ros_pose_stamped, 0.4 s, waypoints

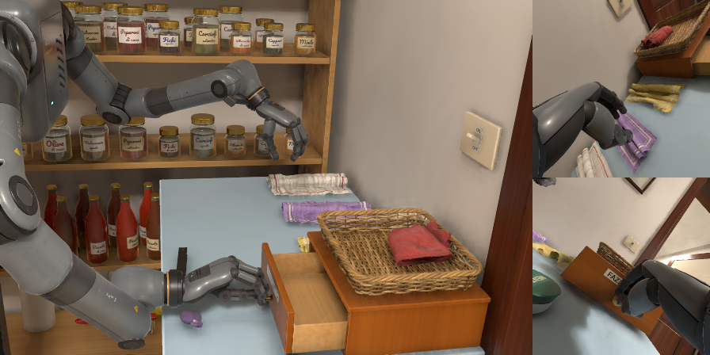R 488 -256 48, 78 2 -63, 63 3 78, 0, tips 18 50 117, 25 61 124, 6 64 125, -13 57 121. L 621 150 182, 12 -7 -99, -89 44 -14, 32, tips 17 -22 123, 26 -71 125, 6 -71 124, -15 -71 121. Base. Camera 341 -1145 630, 17 92 -36, 99 -16 4
right_pose: {position: {x: 0.4880, y: -0.2558, z: 0.0478}, orientation: {x: 0.626, y: 0.650, z: 0.307, w: 0.302}}
right_gripper: {position: 0.0000}
right_thumb: {thumb_x: 0.0183, thumb_y: 0.0504, thumb_z: 0.1173}
right_index: {index_x: 0.0247, index_y: 0.0606, index_z: 0.1244}
right_middle: {middle_x: 0.0056, middle_y: 0.0639, middle_z: 0.1246}
right_ring: {ring_x: -0.0135, ring_y: 0.0571, ring_z: 0.1208}
left_pose: {position: {x: 0.6207, y: 0.1504, z: 0.1821}, orientation: {x: -0.524, y: 0.849, z: -0.063, w: 0.032}}
left_gripper: {position: 0.0317}
left_thumb: {thumb_x: 0.0169, thumb_y: -0.0225, thumb_z: 0.1235}
left_index: {index_x: 0.0257, index_y: -0.0705, index_z: 0.1248}
left_middle: {middle_x: 0.0056, middle_y: -0.0707, middle_z: 0.1244}
left_ring: {ring_x: -0.0147, ring_y: -0.0709, ring_z: 0.1207}
base: {forward: 0.0000, left: 0.0000, turn_left: 0.000}

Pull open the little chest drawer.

right_pose: {position: {x: 0.4725, y: -0.2573, z: 0.0435}, orientation: {x: 0.628, y: 0.652, z: 0.302, w: 0.299}}
right_thumb: {thumb_x: 0.0188, thumb_y: 0.0533, thumb_z: 0.1159}
right_index: {index_x: 0.0237, index_y: 0.0466, index_z: 0.1194}
right_middle: {middle_x: 0.0056, middle_y: 0.0560, middle_z: 0.1212}
right_ring: {ring_x: -0.0137, ring_y: 0.0575, ring_z: 0.1208}
left_pose: {position: {x: 0.6211, y: 0.1503, z: 0.1818}, orientation: {x: -0.530, y: 0.845, z: -0.063, w: 0.032}}
left_gripper: {position: 0.0316}
left_thumb: {thumb_x: 0.0170, thumb_y: -0.0224, thumb_z: 0.1234}
left_index: {index_x: 0.0256, index_y: -0.0706, index_z: 0.1248}
left_middle: {middle_x: 0.0056, middle_y: -0.0713, middle_z: 0.1246}
left_ring: {ring_x: -0.0149, ring_y: -0.0715, ring_z: 0.1207}
base: {forward: 0.0000, left: 0.0000, turn_left: -0.001}
